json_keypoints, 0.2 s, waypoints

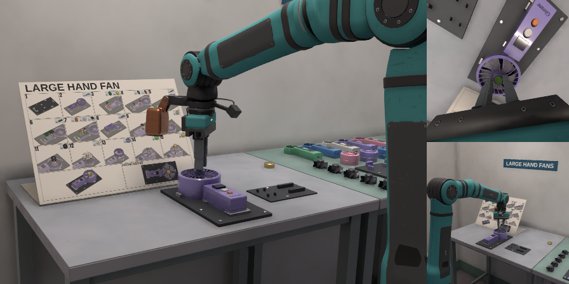R 594 277 84, 0 0 -100, -93 37 0, 23. Camera -556 429 373, 97 -15 -20, -15 -99 2
{"arm": {"points": [594.9, 277.1, 204.0, 614.2, 269.0, 84.0, 574.6, 284.9, 84.1]}}

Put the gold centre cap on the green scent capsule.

{"arm": {"points": [614.6, 257.9, 214.9, 635.1, 249.0, 94.9, 593.8, 265.7, 94.9]}}
